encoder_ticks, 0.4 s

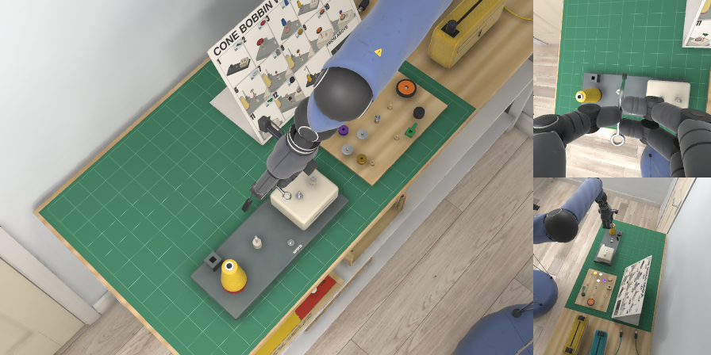R joints 119 24 -113 104 -65 6 -74, 827 -24 1137, 31 8 -95, -40 -89 -21, 0, tips 0 -13 159, 15 8 160, -15 7 161. Torso joints 724. Base. Camera 603 506 2366, 18 -39 -90, -95 -30 -6
3407,2318,758,3233,1311,2120,1208,0,0,-13,159,15,8,160,-15,7,161,724,0,0,2048

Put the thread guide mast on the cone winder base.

3361,2231,776,3189,1336,2043,1257,0,0,0,150,15,-2,154,-15,-4,154,722,0,0,2048
